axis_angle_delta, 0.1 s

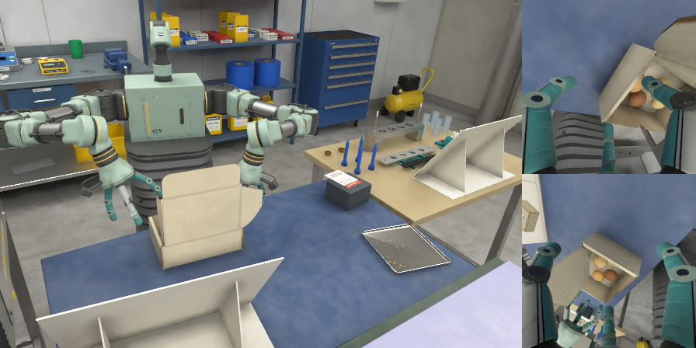R 556 -135 151, 20 38 -90, -98 -1 -22, 142, tips 0 -82 146, 71 40 146, -71 41 147. L 519 163 96, 1 -24 -97, 92 -38 10, 104, tips 0 60 147, 52 -30 147, -51 -30 147. Base. Camera 1521 -115 764, -83 28 -47, 30 95 4

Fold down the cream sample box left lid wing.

right position: 0.9 -0.6 -3.0; rotation: -0.02 0.04 1.00 19.8; index: 0.0 0.0 0.0; middle: 0.0 0.0 0.0
left position: 0.0 0.0 0.6; gripper: 10.4; thumb: 0.0 0.0 0.0; index: 0.0 0.0 0.0; middle: -0.1 0.0 0.0
base: 0.0 0.0 0.0
